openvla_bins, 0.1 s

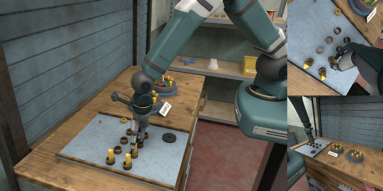R -34 177 787, -23 96 -14, 26 20 95, 0, tips 16 41 123, 18 63 108, 7 44 74. Base. Camera 571, 3 -89 -46

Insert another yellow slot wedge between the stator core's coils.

128 124 126 128 128 128 1 128 128 128 128 128 128 128 128 128 128 128 128
